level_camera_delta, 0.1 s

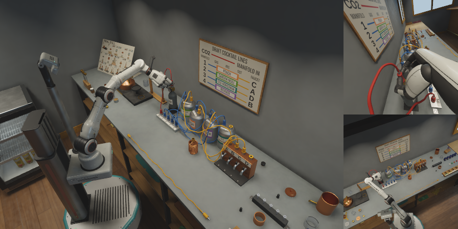R -52 950 1657, 68 66 32, 45 -2 -89, 4, tips 25 48 154, 26 82 156, 9 64 89, -15 61 79, -31 59 72. Base. Camera 2029, -4 61 79, 100 6 0

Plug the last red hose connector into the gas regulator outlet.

R501513501500500500496t502517492i503485493m500500499r500500500l501500500 B500500500
